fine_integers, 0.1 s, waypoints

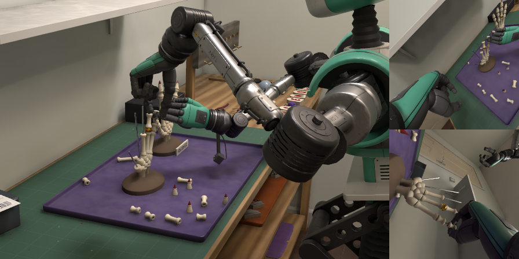R 598 -36 182, 100 -1 1, 0 91 42, 1, tips 15 36 124, 16 58 125, 7 45 63, -10 43 56, -22 42 51. L 460 300 304, 0 -1 -100, -94 33 0, 10, tips 15 -29 125, 15 -65 126, 6 -43 74, -10 -41 66, -22 -39 60. Base. Camera -6 1385 644, 31 -90 -31, -94 -34 3
59848,-3579,18185,3453,15288,3406,100,1525,3570,12409,1580,5831,12514,661,4509,6275,-1006,4314,5576,-2207,4157,5070,45993,29970,30397,18130,-25620,70,1010,1513,-2897,12456,1528,-6472,12594,643,-4343,7426,-1028,-4052,6580,-2153,-3882,5969,0,0,0

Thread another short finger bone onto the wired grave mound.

59843,-3219,17335,3448,15297,3408,0,1599,4323,12168,1665,5091,12244,650,4466,6384,-1035,4252,5601,-2175,4156,5063,46036,29956,30355,18129,-25619,71,990,1550,-2915,12455,1514,-6452,12588,610,-4310,7361,-1036,-3985,6558,-2074,-3878,5978,71,-54,-10
